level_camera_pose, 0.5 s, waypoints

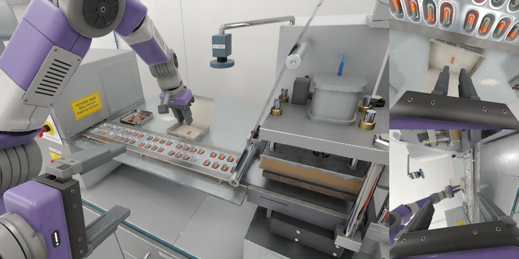R -131 219 248, 41 24 88, -10 97 -22, 94. L -59 347 695, 17 94 29, -87 0 50, 24. Camera 405, -4 49 87, 100 7 0
R467555312541524588490597478094 L485587424517594529413500550024

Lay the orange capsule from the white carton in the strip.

R467555312541524588491597478094
